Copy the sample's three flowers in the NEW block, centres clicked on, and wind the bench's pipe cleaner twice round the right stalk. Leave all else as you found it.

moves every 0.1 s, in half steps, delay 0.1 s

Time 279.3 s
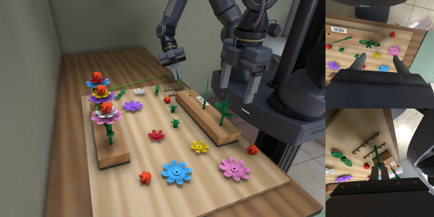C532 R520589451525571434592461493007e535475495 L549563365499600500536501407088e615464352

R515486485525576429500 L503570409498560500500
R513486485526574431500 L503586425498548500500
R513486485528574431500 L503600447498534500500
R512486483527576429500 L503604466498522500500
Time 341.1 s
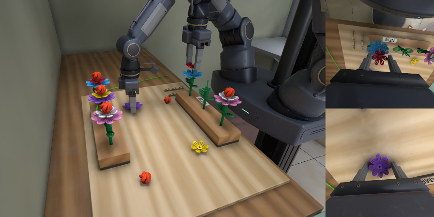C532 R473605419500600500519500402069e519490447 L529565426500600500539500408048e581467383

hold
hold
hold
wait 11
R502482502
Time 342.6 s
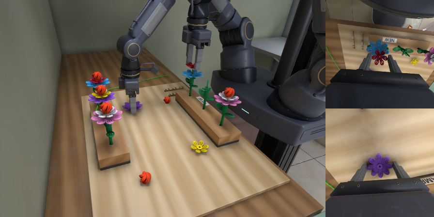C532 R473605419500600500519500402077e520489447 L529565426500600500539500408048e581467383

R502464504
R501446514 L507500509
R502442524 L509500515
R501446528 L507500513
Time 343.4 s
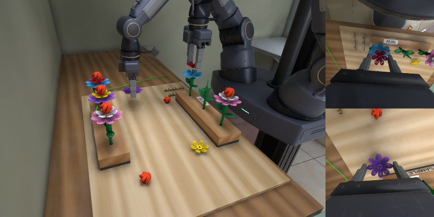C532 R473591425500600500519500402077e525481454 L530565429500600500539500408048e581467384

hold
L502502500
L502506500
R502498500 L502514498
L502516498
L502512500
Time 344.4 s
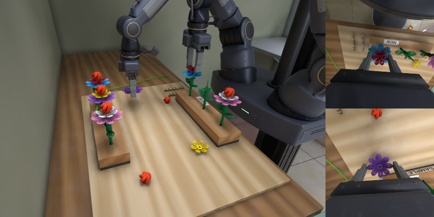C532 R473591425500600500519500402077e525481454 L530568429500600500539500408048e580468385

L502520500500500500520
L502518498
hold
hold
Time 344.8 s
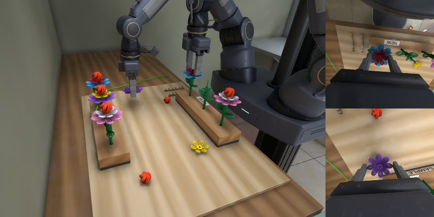C532 R473591425500600500519500402077e525481454 L530571429500600500539500408056e578469386

hold
hold
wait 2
L503474492500496500500
R502494500 L502452478502488500500
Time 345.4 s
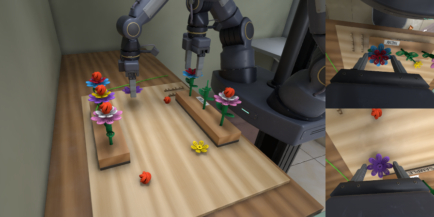C532 R473591425500600500519500402077e525481454 L530571428500600500539500408068e578469386

R504470500 L503448447504470500500
R508444497500502500500 L502460415504454498500
R524420498500506500500 L502470395504444498500
R544408496500510500500 L502476389506440497500
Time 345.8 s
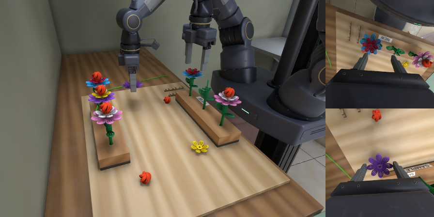C532 R474583425500600500518500402077e528479456 L530561416501600502560501420068e585465378

R570418495500516500500 L504478389506438495500
R592436493500522500500 L503478387506438495500
R606460490502526500500 L502478389504438496500
R611476489502528498500 L502482391504438498500
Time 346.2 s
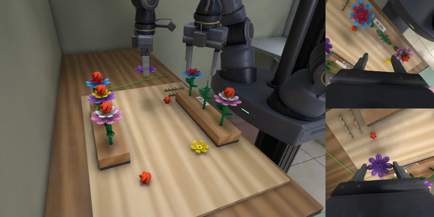C532 R489568424499600499505499400077e542469462 L530557393501600507588502453068e595463367

R616484491500528498500 L499492388504438498500
R614486493500528500500 L500510394504442498500
R616486491500528500500 L499542408504450498500
R613484489500528498500 L501572430504460498500
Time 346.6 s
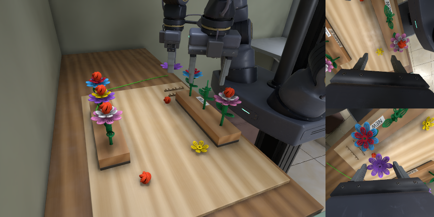C532 R512565422499600500485500401077e555463469 L530557370499599511600501495068e600463360

R614484491500528498500 L500598456502474498500
R608488492500526498500 L500608480500488500500
R582502494500520498500 L502610496
R554512497500514498500 L502604500
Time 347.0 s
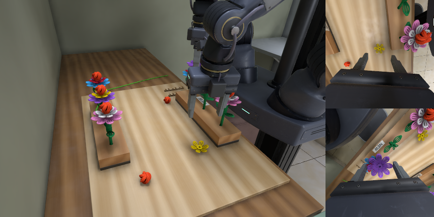C532 R534562420500600500467500406077e564461478 L530577362499599513599500511068e590466359

R530512497 L502590502
R512504499500502500500 L502564502
L502532502
hold
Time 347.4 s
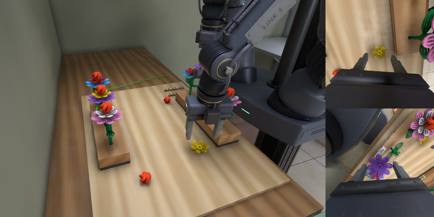C532 R540564420500600500463500407077e566461478 L530594362499599512599500511068e577472358

hold
hold
hold
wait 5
R500500482 L500520502
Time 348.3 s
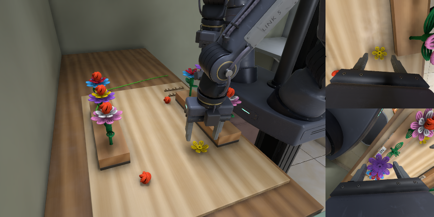C532 R540564420500600500463500407077e566461478 L530595362499599512599500511068e576472358

R500502460 L500538502
R499504446 L500548502
R501504444 L500542502
R501504448 L502524504
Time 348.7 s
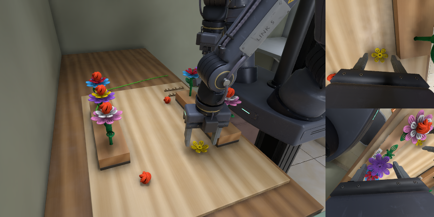C532 R539565413500600500463500407077e565460471 L530601362499599513599500511068e571476357

R502504456 L502508502500500500479
R502504474
R501506492
R502512502
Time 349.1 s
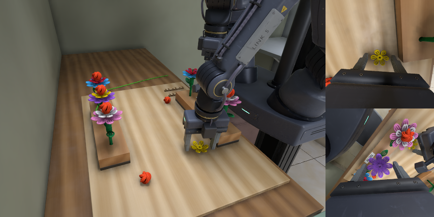C532 R539566404500600500463500407077e564461462 L530605362499599513599500511065e568478357

R502516504
R502512502
hold
hold
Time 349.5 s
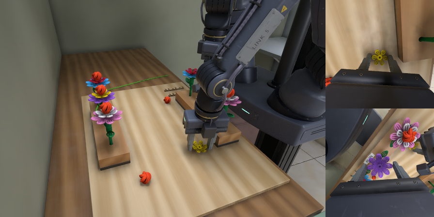C532 R539569404500600500463500407077e564462461 L530605363499599513599500511048e568478357

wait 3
L502498502
hold
L500498502
hold
hold
R500510502
R500522502
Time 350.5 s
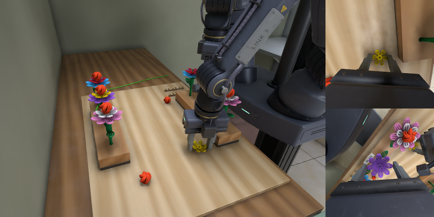C532 R539569404500600500463500407077e564462461 L530604363499599513599500511047e568478357

R502528502
R502524502500500500517
R502514502
hold
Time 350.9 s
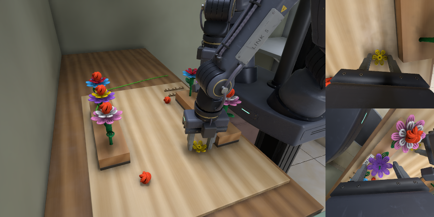C532 R539574404500600500463500407077e563462457 L530604363499599513599500511047e568478357

R502500500
hold
hold
hold
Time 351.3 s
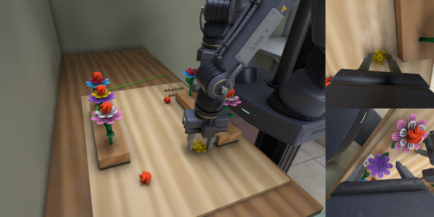C532 R539574404500600500463500407094e563462457 L530604363499599513599500511047e568478357

hold
R496470504500496500500 L502472502
R489444511500490498460 L502442502
R467434533500468496460 L502410502
R443448554501444494460 L502396502
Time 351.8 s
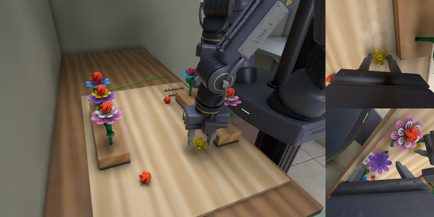C532 R538569405500600500466500406094e563462461 L530599363499599513599500511047e573474358

R420468570501428492500 L500386502
R413490575503420490500 L500386502
R413514577503418490464 L503386506498502500500
R418534572501422492500 L510390517498506500500
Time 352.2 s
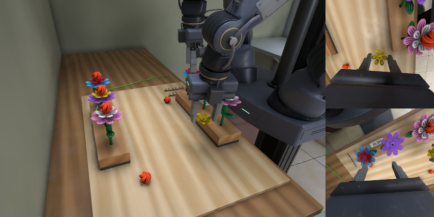C532 R523562417506600502512501401064e557462472 L530577363498599513599500511047e589466360

R433564561501436494500 L520406544500516500500
R450590545502452496500e442524461 L529428570500526500500
R472608525502472498500e441530447 L537462591500534498500
R489608511500488500500e443534445 L542492601500538498500
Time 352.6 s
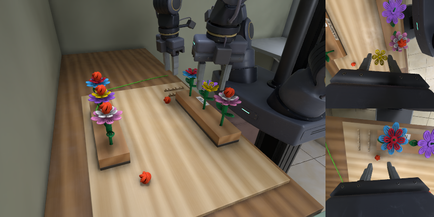C532 R509574430510599507555500416043e546466469 L533557371499599512600501501047e603463360

R500594504 L544510604500538500500
R502572500 L541520599502536500500
R502536500 L531532567502526500500
R502512500 L518542537502514500500
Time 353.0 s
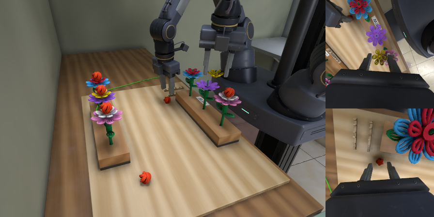C532 R507594431510599507559500419043e536473459 L541558391503599511597500475047e605462363

L507530513500506500500
L502512504
L502500502500500500500
L502498500
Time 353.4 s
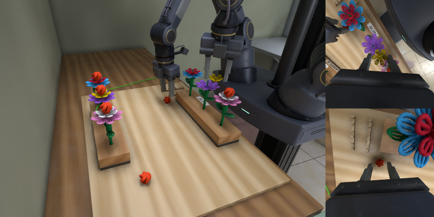C532 R507596431510599507559500419043e535473458 L543564396504599511595500468047e601462365

hold
hold
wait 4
R502518502 L494502517
R502538502 L487504533
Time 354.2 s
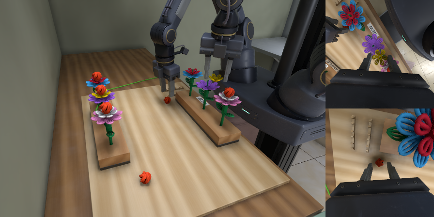C532 R507595431510599507559500419043e535473458 L543564396504599511595500468047e601462365

R502548504 L482506542
R502542504 L485504538
R504524502 L492506523
R502508500500500500482 L499508508
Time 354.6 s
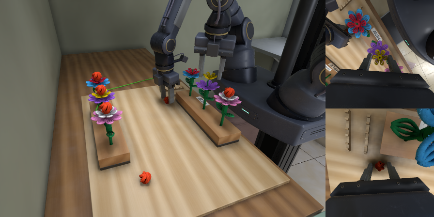C532 R507604432510599507559500419043e530478454 L540565403504599511595500468047e596462369

R502498500 L502514500
L504516500
hold
hold
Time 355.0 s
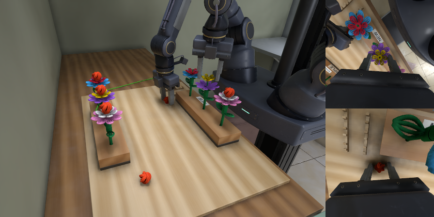C532 R507605432510599507559500419035e529478453 L539567404504599511595500468047e594463370

hold
hold
hold
L500512500
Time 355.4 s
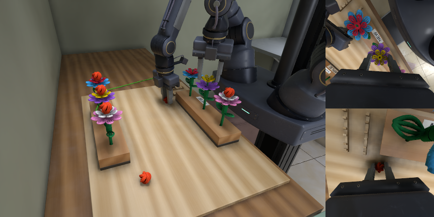C532 R507605432510599507559500419026e529478453 L539568404504599511595500468047e594463371

L500522500500500500521
L502518500
hold
L504500500
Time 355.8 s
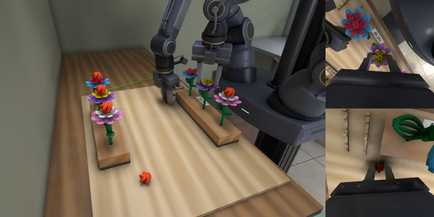C532 R507605432510599507559500419026e529478453 L539571404504599511595500468047e592463371

hold
hold
hold
hold
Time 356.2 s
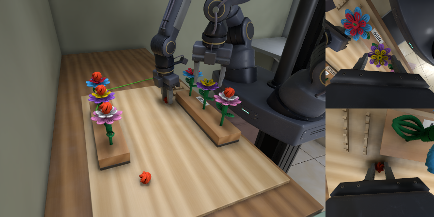C532 R507605432510599507559500419026e529478453 L539571404504599511595500468068e592463371

hold
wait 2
R502474500 L498472496500502500500
R502446500 L493448487500506500475
R502418500 L474454458498520502500
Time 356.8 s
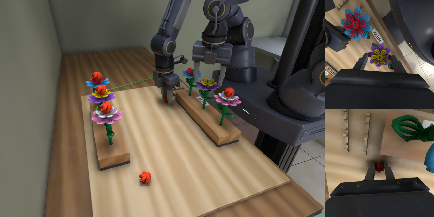C532 R507604432510599507559500419026e530477454 L539570404504599511595500468068e593463371

R502404500 L455488430498532504500
R504392500 L441518411496540504500
R512392501 L441536407496542504500
R530400503 L441546409496542504500
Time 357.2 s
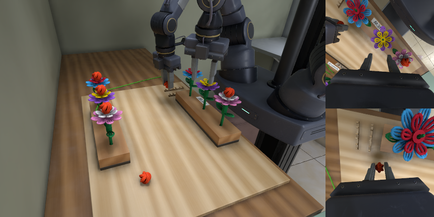C532 R508585431510599507559500419026e541469464 L531565391504599510587501450043e591464366

R547412504 L441546409496542504500
R553434503 L441546409496542504500
R544458502 L441544411496540504500
R528480501 L439546409496540504500
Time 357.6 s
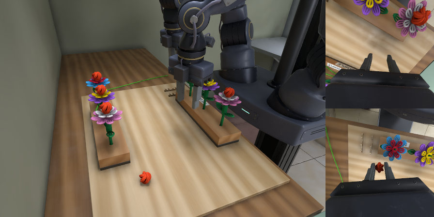C532 R515567432510599507559500419026e553464476 L518575373504600506568502426043e579470361

L439546409496542504500
L441546409496542504500
L441546411497542506500
L441546411497542506500
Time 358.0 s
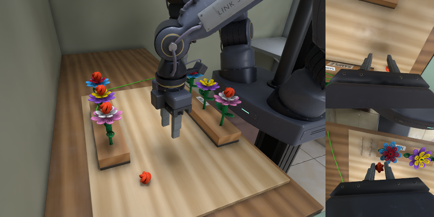C532 R519564432510599507559500419026e555463478 L506585353503600503543502410043e567480353

L444542415496540504500
L453534430496532504500
L465526449496524504500
L481514472498514502500
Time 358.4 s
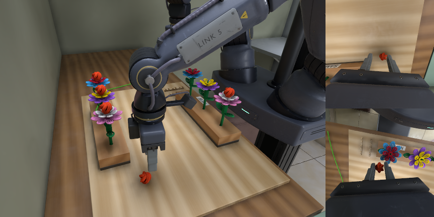C532 R519564432510599507559500419026e555463478 L494594336501600501517501401043e559492344

hold
hold
hold
hold
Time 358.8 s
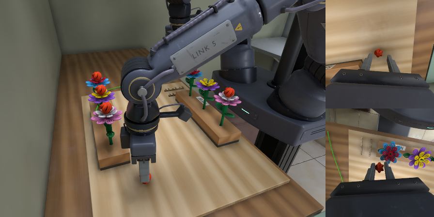C532 R519564432510599507559500419026e555463478 L492596332500600500511500401043e557495343

hold
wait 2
R526500494 L503516506
R547502487 L503536508
R559504482 L505546508
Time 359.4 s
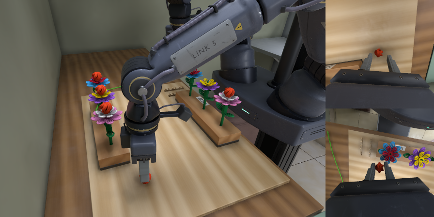C532 R520564432510599507559500419026e556463478 L491597333500600500511500401043e557496343

R553504485 L502542502
R533504491 L502524500
R514506497 L502508500500500502482
R504506502
